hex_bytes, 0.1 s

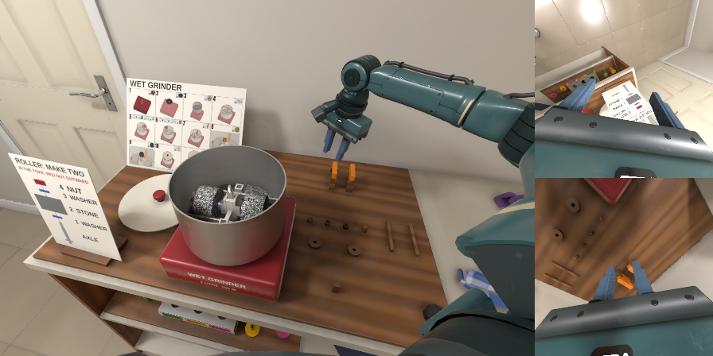R 173 387 543, -8 99 10, -65 -12 75, 30. L -477 214 97, -29 90 33, -65 -44 62, 96. Base. Camera 1430, 0 66 75, 100 0 0

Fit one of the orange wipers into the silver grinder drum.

6FE7AE8C18067B26E5B92800800800800800800218800800800
